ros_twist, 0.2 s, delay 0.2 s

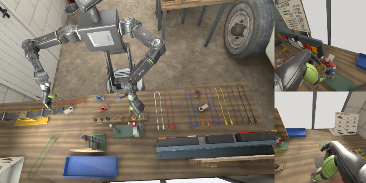R 520 -372 208, 25 36 -90, 83 -56 0, 55, tips 15 -1 124, 15 95 125, 7 43 74, -10 40 66, -21 39 59. L 668 203 248, 35 -30 -89, -65 -76 0, 16, tips 15 -25 124, 15 -67 125, 7 -44 63, -10 -42 57, -22 -41 51. Base. Camera 908 307 1167, -41 -8 -91, 5 99 -11

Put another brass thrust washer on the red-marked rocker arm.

right_twist: {linear: {x: 0.000, y: 0.000, z: 0.000}, angular: {x: 0.00, y: 0.00, z: 0.00}}
right_gripper: {position: 0.055}
right_thumb: {thumb_x: 0.000, thumb_y: 0.000, thumb_z: 0.000}
right_index: {index_x: 0.000, index_y: 0.000, index_z: 0.000}
right_middle: {middle_x: 0.000, middle_y: 0.000, middle_z: 0.000}
right_ring: {ring_x: 0.000, ring_y: 0.000, ring_z: 0.000}
right_little: {little_x: 0.000, little_y: 0.000, little_z: 0.000}
left_twist: {linear: {x: 0.003, y: 0.000, z: 0.005}, angular: {x: 0.00, y: 0.00, z: 0.00}}
left_gripper: {position: 0.001}
left_thumb: {thumb_x: 0.000, thumb_y: 0.000, thumb_z: 0.000}
left_index: {index_x: 0.000, index_y: 0.000, index_z: 0.000}
left_middle: {middle_x: 0.000, middle_y: 0.000, middle_z: 0.000}
left_ring: {ring_x: 0.000, ring_y: 0.000, ring_z: 0.000}
left_little: {little_x: 0.000, little_y: 0.000, little_z: 0.000}
cmd_vel: {linear: {x: 0.000, y: 0.000}, angular: {z: 0.00}}
